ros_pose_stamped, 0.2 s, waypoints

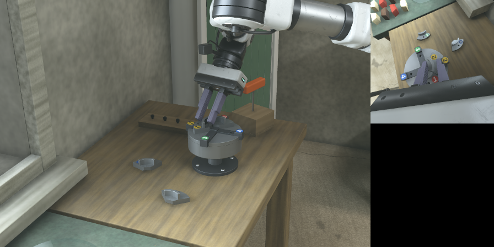R 631 -125 119, 40 54 -74, 81 -58 1, 22. Base. Camera 695 1112 687, -1 -90 -43, -100 3 -3
pose: {position: {x: 0.6308, y: -0.1246, z: 0.1186}, orientation: {x: -0.829, y: -0.426, z: -0.325, w: 0.162}}
gripper: {position: 0.0220}
base: {forward: 0.0000, left: 0.0000, turn_left: 0.000}

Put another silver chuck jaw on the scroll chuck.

pose: {position: {x: 0.6317, y: -0.1210, z: 0.1432}, orientation: {x: -0.827, y: -0.430, z: -0.323, w: 0.163}}
base: {forward: 0.0000, left: -0.0005, turn_left: -0.001}
